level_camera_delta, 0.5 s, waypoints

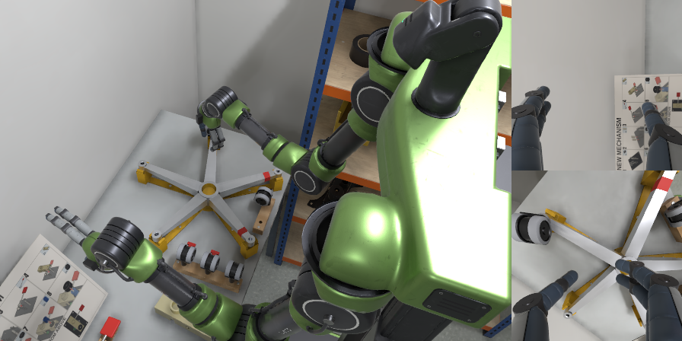R -72 1176 1058, 0 100 -2, 59 -2 -81, 53, tips 0 -36 145, 12 34 147, -12 35 147. L -343 941 531, -74 43 51, 35 90 -25, 126, tips 0 75 145, 12 -74 147, -12 -74 147. Base. Camera 1371, 6 78 62, 100 -7 0

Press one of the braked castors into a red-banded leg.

R512500294499464503499t500500500i500499499m500500499 L500500500 B500500500
